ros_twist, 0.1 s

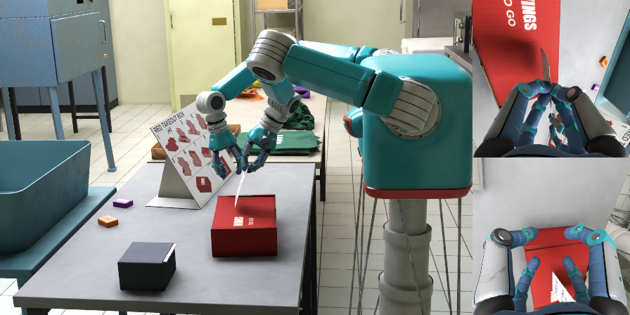R 500 -166 148, -23 -3 -97, -76 63 16, 50, tips 0 -32 123, 31 0 123, 0 32 123, -31 0 123. L 432 -32 199, 50 4 -86, 55 76 35, 0, tips 0 4 124, 9 0 123, 0 -8 122, -7 0 123. Base. Camera 198 1634 714, 15 -95 -28, -99 -14 -4

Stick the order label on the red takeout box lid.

right_twist: {linear: {x: 0.000, y: 0.000, z: 0.000}, angular: {x: 0.00, y: 0.00, z: 0.00}}
right_gripper: {position: 0.050}
right_thumb: {thumb_x: 0.000, thumb_y: 0.000, thumb_z: 0.000}
right_index: {index_x: 0.000, index_y: 0.000, index_z: 0.000}
right_middle: {middle_x: 0.000, middle_y: 0.000, middle_z: 0.000}
right_ring: {ring_x: 0.000, ring_y: 0.000, ring_z: 0.000}
left_twist: {linear: {x: 0.058, y: 0.000, z: -0.080}, angular: {x: 0.00, y: 0.00, z: 0.00}}
left_gripper: {position: 0.000}
left_thumb: {thumb_x: 0.000, thumb_y: 0.000, thumb_z: 0.000}
left_index: {index_x: 0.000, index_y: 0.000, index_z: 0.000}
left_middle: {middle_x: 0.000, middle_y: 0.000, middle_z: 0.000}
left_ring: {ring_x: 0.000, ring_y: 0.000, ring_z: 0.000}
cmd_vel: {linear: {x: 0.000, y: 0.000}, angular: {z: 0.00}}
